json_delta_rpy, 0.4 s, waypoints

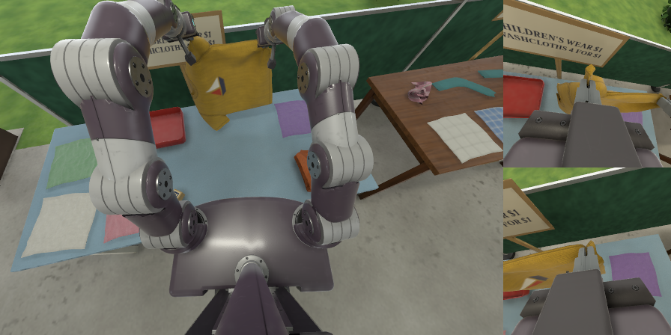R 725 -78 433, 75 12 -65, 17 -98 2, 4. L 671 193 493, 79 0 -62, 11 -98 14, 4. Base. Camera 2 -2 841, 42 -1 -91, -3 -100 0

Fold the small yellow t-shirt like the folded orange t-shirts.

{"right": {"position": {"x": -8.2, "y": -0.3, "z": -35.1}, "rotation": {"roll": -0.8, "pitch": 5.1, "yaw": 0.3}, "grip": 0.00}, "left": {"position": {"x": -8.6, "y": -1.6, "z": -25.4}, "rotation": {"roll": -0.1, "pitch": 4.2, "yaw": 0.4}, "grip": 0.06}}
